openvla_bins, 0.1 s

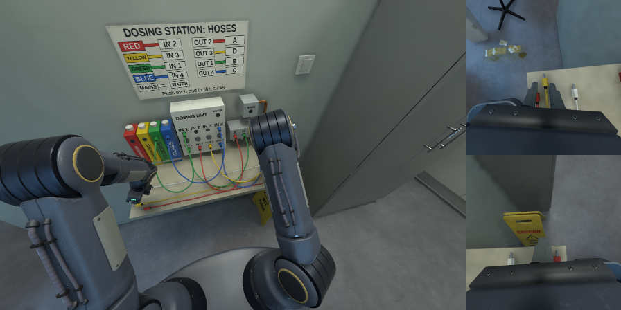R 280 74 830, 48 48 73, 28 70 -65, 0. L -423 189 676, -50 62 61, -6 -73 68, 23. Base. Camera 706, 0 -68 -73

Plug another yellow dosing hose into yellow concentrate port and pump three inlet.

115 132 127 127 130 130 56 125 132 134 129 122 122 54 128 128 128
